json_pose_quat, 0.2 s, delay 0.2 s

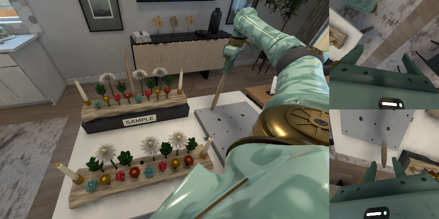R 334 -714 292, 0 0 -100, 1 100 0, 44. L 326 424 309, 0 0 -100, 0 100 0, 110. Base. Head -43 44. Camera 106 -56 605, 52 -49 -70, -68 -73 0
{"right": {"position": [0.334, -0.714, 0.292], "rotation": [0.001, -0.003, -1.000, 0.000], "gripper": 0.044}, "left": {"position": [0.326, 0.424, 0.309], "rotation": [0.001, 0.000, -1.000, 0.001], "gripper": 0.110}, "base": [0.000, 0.000, 0.000], "head": [-0.753, 0.773]}

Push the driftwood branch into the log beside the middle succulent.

{"right": {"position": [0.336, -0.714, 0.248], "rotation": [0.000, -0.003, -1.000, 0.001]}, "head": [-0.752, 0.773]}
